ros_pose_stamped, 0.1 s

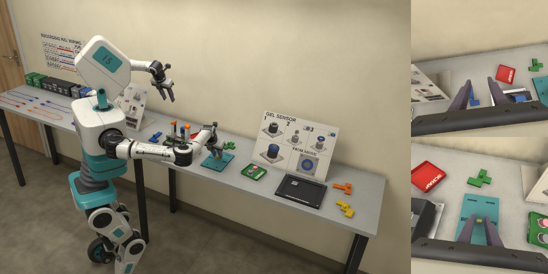R 638 -176 45, 42 27 -87, 54 -84 0, 29. L 508 205 270, 37 23 -90, 54 -84 0, 49. Base. Camera -265 -1614 1178, 42 75 -51, 87 -48 2
right_pose: {position: {x: 0.6380, y: -0.1757, z: 0.0446}, orientation: {x: -0.928, y: -0.271, z: -0.246, w: 0.072}}
right_gripper: {position: 0.0288}
left_pose: {position: {x: 0.5080, y: 0.2049, z: 0.2704}, orientation: {x: -0.936, y: -0.273, z: -0.215, w: 0.061}}
left_gripper: {position: 0.0489}
base: {forward: 0.0000, left: 0.0000, turn_left: 0.000}

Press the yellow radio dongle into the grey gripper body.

right_pose: {position: {x: 0.6378, y: -0.1754, z: 0.0453}, orientation: {x: -0.928, y: -0.271, z: -0.247, w: 0.072}}
left_pose: {position: {x: 0.5077, y: 0.2049, z: 0.2704}, orientation: {x: -0.936, y: -0.273, z: -0.215, w: 0.061}}
